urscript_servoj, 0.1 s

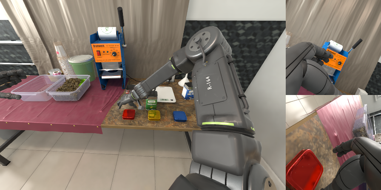R joints -40 137 6 106 -137 4 -133, 558 -332 71, 29 -29 -91, 70 71 0, 81, tips 13 -11 103, 20 89 104, 5 90 105, -9 33 56, -18 32 50. L joints 56 17 -18 87 95 -55 28, 587 25 350, -21 -97 -16, -88 25 -39, 81, tips 13 10 103, 18 -89 104, 3 -89 105, -11 -90 102, -24 -88 86. Torso joints 574. Camera 119 -59 513, 61 -55 -57, -67 -74 0
servoj([-0.7058, 2.3928, 0.1072, 1.8552, -2.3975, 0.0714, -2.3153]) # right
rq_move(0) # right
set_thumb([0.013, -0.011, 0.103]) # right
set_index([0.020, 0.089, 0.104]) # right
set_middle([0.005, 0.090, 0.105]) # right
set_ring([-0.009, 0.033, 0.056]) # right
set_little([-0.018, 0.032, 0.050]) # right
servoj([0.9710, 0.3011, -0.3140, 1.5259, 1.6582, -0.9556, 0.4902]) # left
rq_move(0) # left
set_thumb([0.013, 0.010, 0.103]) # left
set_index([0.018, -0.089, 0.104]) # left
set_middle([0.003, -0.089, 0.105]) # left
set_ring([-0.011, -0.090, 0.102]) # left
set_little([-0.024, -0.088, 0.086]) # left
set_torso([0.574])

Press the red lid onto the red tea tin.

servoj([-0.8463, 2.2813, 0.2299, 1.8339, -2.4785, 0.1489, -2.3511]) # right
set_thumb([0.013, -0.010, 0.103]) # right
